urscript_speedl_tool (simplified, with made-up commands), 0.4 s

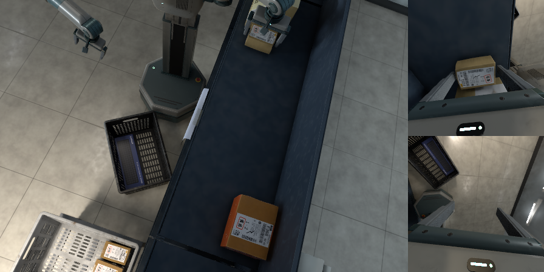R -415 1406 965, -28 94 22, -87 -34 35, 128. L 374 1006 813, 7 98 20, -94 0 35, 128. Camera 2612, 12 93 34, 99 -13 0

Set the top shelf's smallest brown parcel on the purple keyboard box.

right: speedl(in_tool([-0.001, 0.000, 0.000, 0.00, 0.00, 0.00]), a=5)
right: rq_move(1)
left: speedl(in_tool([0.000, -0.001, 0.045, 0.00, 0.00, 0.00]), a=5)
left: rq_move(0)
